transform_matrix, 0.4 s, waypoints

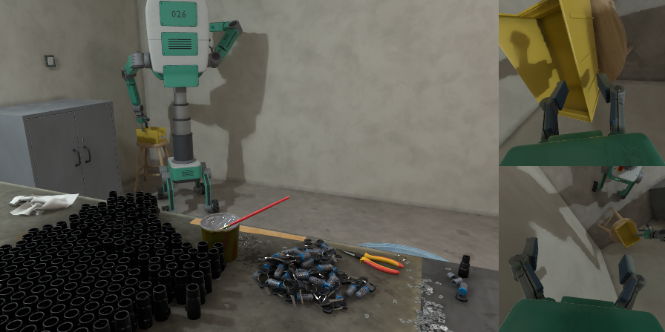R 451 -309 1237, 0 0 -100, 0 100 0, 116. L 539 258 580, 29 -22 -93, -73 58 -37, 50. Base. Camera -2941 424 1248, 91 -31 -29, -32 -95 0
right matrix: -1.000 0.000 -0.002 0.451 0.000 1.000 0.001 -0.309 0.002 0.001 -1.000 1.237; gripper: 0.116
left matrix: -0.620 -0.729 0.291 0.539 -0.785 0.578 -0.224 0.258 -0.005 -0.367 -0.930 0.580; gripper: 0.050
base: 0.000 0.000 0.000

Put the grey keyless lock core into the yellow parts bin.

right matrix: -1.000 0.000 -0.002 0.451 0.000 1.000 0.001 -0.310 0.002 0.001 -1.000 1.237
left matrix: -0.608 -0.751 0.256 0.515 -0.794 0.575 -0.200 0.291 0.003 -0.324 -0.946 0.665
